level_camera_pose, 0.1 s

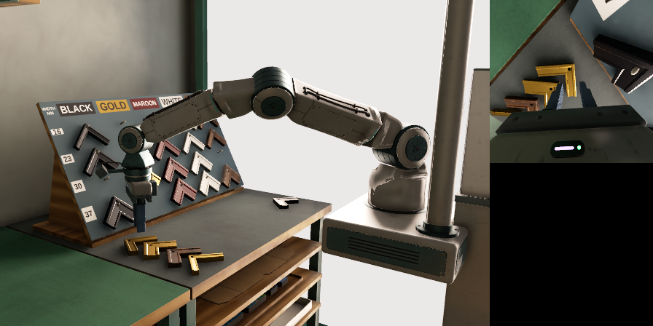R -264 398 1136, 0 100 0, -38 0 92, 32. Camera 449, 0 20 98, 100 -1 0
R434600534500600500462500592032

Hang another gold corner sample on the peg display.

R436600535
